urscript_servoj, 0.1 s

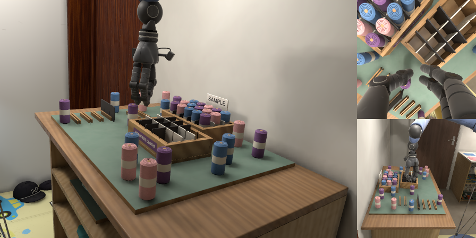R joints 105 16 -115 111 -67 8 -55, 653 20 126, -2 -3 -100, -53 -85 4, 14, tips 0 -19 177, 15 18 178, -15 17 178. Torso joints 717. Base. Camera 479 -918 339, 29 92 -28, 96 -28 8
servoj([1.8407, 0.2760, -2.0154, 1.9321, -1.1707, 0.1360, -0.9623])
rq_move(231)
set_thumb([0.000, -0.019, 0.177])
set_index([0.015, 0.018, 0.178])
set_middle([-0.015, 0.017, 0.178])
set_torso([0.717])
set_base([0.000, 0.000, 0.0000])

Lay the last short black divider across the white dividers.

servoj([1.8047, 0.2291, -1.9494, 1.9621, -1.2009, 0.1041, -0.5705])
set_index([0.015, 0.019, 0.178])
set_middle([-0.015, 0.018, 0.178])
set_base([0.000, 0.000, 0.0004])
